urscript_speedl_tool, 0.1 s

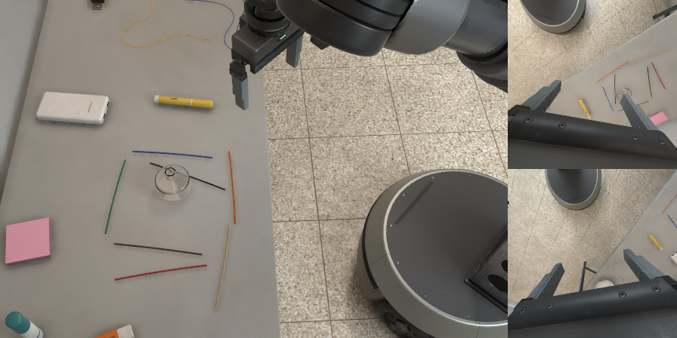R 202 522 880, 0 100 0, -68 0 -74, 110. L 17 662 585, 0 100 0, -68 0 -74, 110. Camera 1658, -1 85 53, 100 1 0

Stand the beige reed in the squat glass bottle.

speedl(in_tool([0.003, -0.004, 0.033, 0.00, 0.00, 0.00]), a=5) # right
rq_move(0) # right
speedl(in_tool([0.001, 0.000, 0.039, 0.00, 0.00, 0.00]), a=5) # left
rq_move(0) # left
